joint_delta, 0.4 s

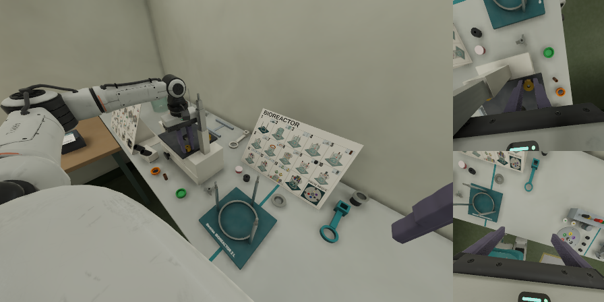R joints 132 43 -98 116 127 -96 72, 335 -162 1161, 0 0 -100, 0 -100 0, 128. L joints 86 76 -88 91 89 -88 -91, 438 476 941, -1 -1 -100, -96 27 0, 27. Torso joints 394. Base. Head 36 42. Camera 137 49 1369, 60 44 -67, 59 -81 0

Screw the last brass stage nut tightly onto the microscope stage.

R500501500501500500500500 L486498519498491495843515 B500500500
